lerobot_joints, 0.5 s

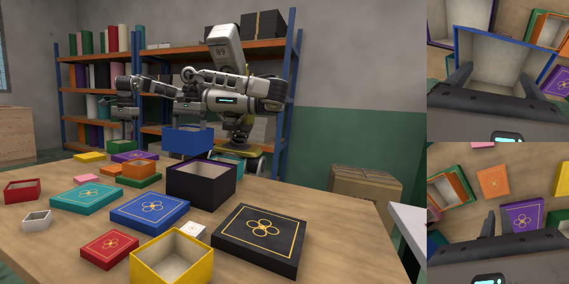R joints 107 44 -109 85 -77 84 -142, 509 -250 938, 1 0 -100, 0 -100 0, 14. L joints 96 16 -85 85 95 -97 71, 460 24 972, 0 -1 -100, 3 -100 1, 102. Torso joints 353. Base. Camera 1082 462 1097, -87 -46 -19, -48 87 5
{"right_j1.pos": 107.3, "right_j2.pos": 43.5, "right_j3.pos": -108.7, "right_j4.pos": 84.6, "right_j5.pos": -77.0, "right_j6.pos": 84.3, "right_j7.pos": -141.7, "right_grip.pos": 12, "left_j1.pos": 96.4, "left_j2.pos": 16.0, "left_j3.pos": -84.8, "left_j4.pos": 84.5, "left_j5.pos": 95.5, "left_j6.pos": -97.2, "left_j7.pos": 70.8, "left_grip.pos": 93, "t1.pos": 352.8, "forward.pos": 0.0, "left.pos": 0.0, "turn_left.pos": 0.0}

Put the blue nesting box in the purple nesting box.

{"right_j1.pos": 107.3, "right_j2.pos": 43.5, "right_j3.pos": -108.7, "right_j4.pos": 84.6, "right_j5.pos": -77.0, "right_j6.pos": 84.3, "right_j7.pos": -141.7, "right_grip.pos": 12, "left_j1.pos": 95.3, "left_j2.pos": 24.5, "left_j3.pos": -85.1, "left_j4.pos": 74.7, "left_j5.pos": 92.9, "left_j6.pos": -98.0, "left_j7.pos": 51.7, "left_grip.pos": 97, "t1.pos": 352.7, "forward.pos": 0.0, "left.pos": 0.0, "turn_left.pos": 0.0}
